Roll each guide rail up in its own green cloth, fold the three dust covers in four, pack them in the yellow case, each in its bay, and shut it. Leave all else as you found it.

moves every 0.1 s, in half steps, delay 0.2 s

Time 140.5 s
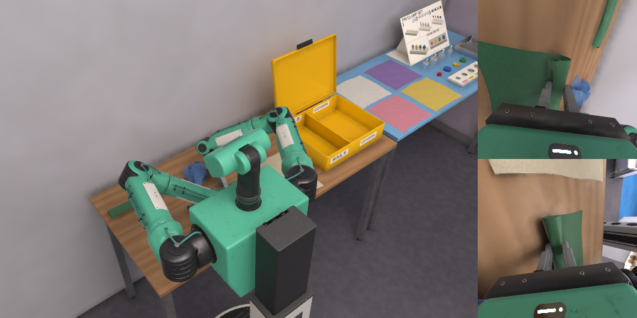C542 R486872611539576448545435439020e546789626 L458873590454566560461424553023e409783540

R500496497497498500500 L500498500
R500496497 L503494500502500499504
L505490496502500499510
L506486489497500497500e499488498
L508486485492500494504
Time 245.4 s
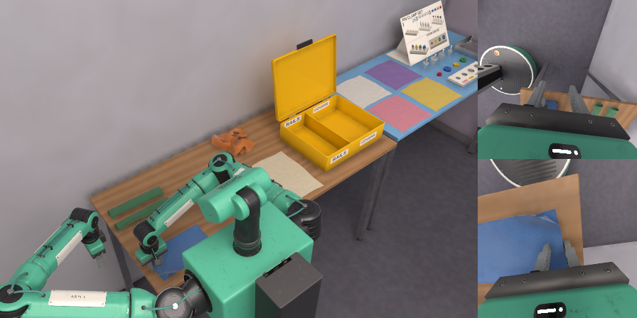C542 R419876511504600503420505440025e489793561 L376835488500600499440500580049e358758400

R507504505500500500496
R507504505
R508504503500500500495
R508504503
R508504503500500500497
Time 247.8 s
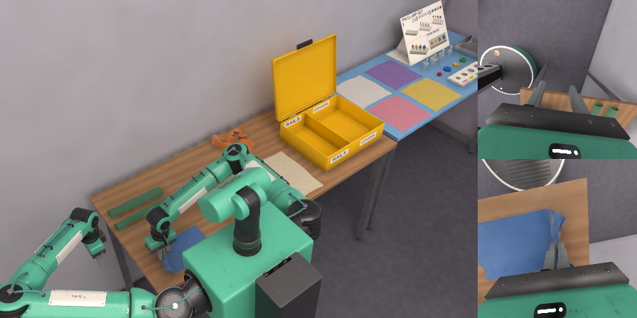C542 R426866516491599494420490440004e504790572 L376835488500600499440500580049e358758400

R520476514494500508500e540492521
R522478516492500509500e543490521
R523480514492500509500e544500520
R523484514494500508500e547506520
R522486516492500509500e543506515
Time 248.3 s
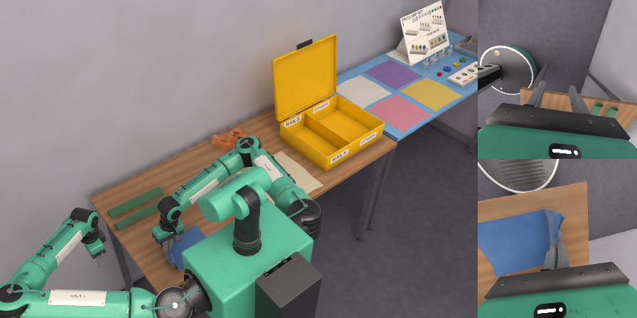C542 R431860520483598487422479441004e516788578 L376835488500600499440500580049e358758400

R523490514492500509500e546506516
R525492516492500509500e553506517
R526492517492500509500
R529492517492500509500
R529492517492500509500
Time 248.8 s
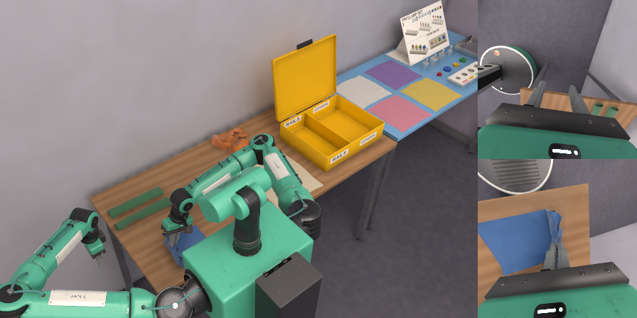C542 R437857525474595481424468443004e529789583 L376835488500600499440500580049e358758400

R527494519492500509500
R527496519494500511500
R518498511
R507498502498500501500
hold
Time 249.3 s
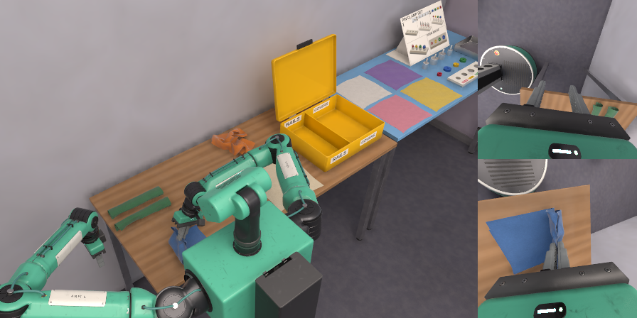C542 R444856530466591475427458446004e543792585 L376835488500600499440500580049e358758400

hold
hold
hold
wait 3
R514504509498500504500
R526508520494500508500
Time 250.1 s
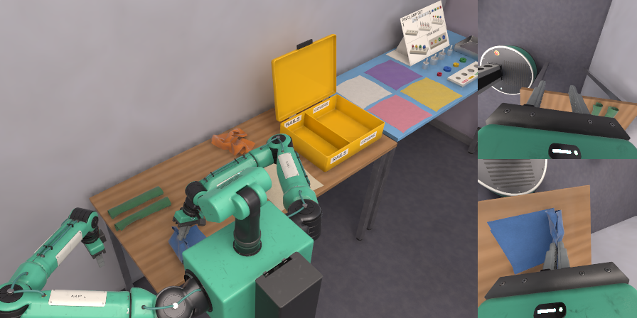C542 R443856529466591475427458446004e543792585 L376835488500600499440500580049e358758400

R530510522492500509500
R527510519494500508500
R526512517494500508500
R523514517494500508500
R523514517494500508500
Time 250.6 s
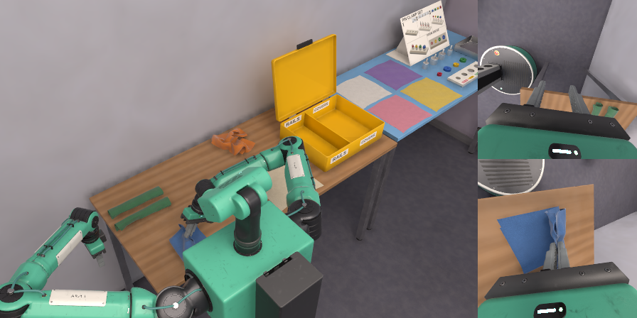C542 R450859535460586470431450448004e557796585 L376835488500600499440500580049e358758400

R522514516494500508500e540506497
R520516514495500507500e534506496
R518516514495500507500
R519520513495500507500
R519522513497500505500
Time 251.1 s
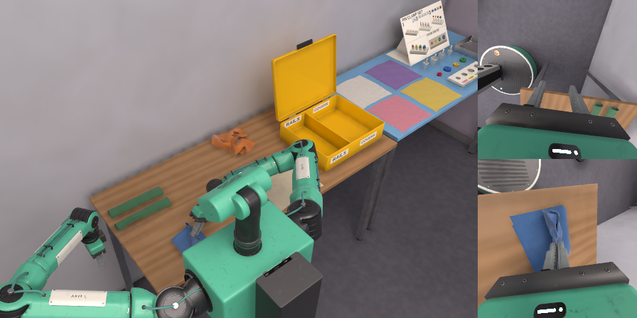C542 R456864540454582465435442451004e568799584 L376835488500600499440500580049e358758400

R518522511497500505500
R516522510497500505500
R515522511497500505500
R512522508495500504500
R507514505497500503500
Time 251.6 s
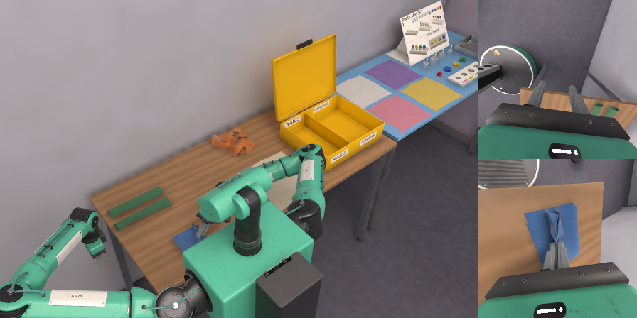C542 R460871543449578463438437453004e575803582 L376835488500600499440500580049e358758400

hold
R502498499
hold
hold
hold
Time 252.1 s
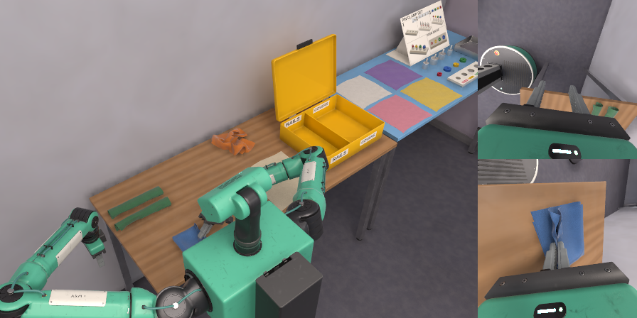C542 R461872544449577462438436454004e576804581 L376835488500600499440500580049e358758400

R502498499505500496504
R502498499509498489506
R503498500509498486500
R504498499509500486505
R506498500512500487500
R505500503514500482506
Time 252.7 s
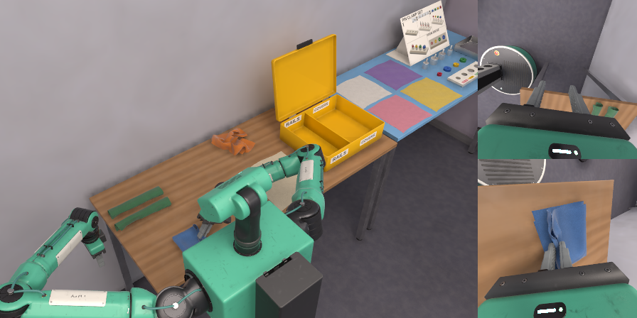C542 R461872544456583467433445450015e572802583 L376835488500600499440500580049e358758400

R507498505514500482500e463478509
R508498506514500482505
R510498505514500482500
R510500505514500482510
R511500506515500481500
